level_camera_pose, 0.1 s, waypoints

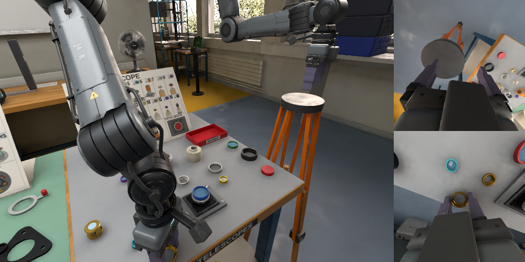R -80 415 238, 0 100 0, 34 0 94, 41. L 383 194 663, 0 100 0, -68 0 -74, 94. Base. Camera 1272, -2 48 88, 100 4 0
R480604309500600500534500594041 L596548416500600500432500426094 B500500500

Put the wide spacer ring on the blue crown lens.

R480602310500600500534500594037
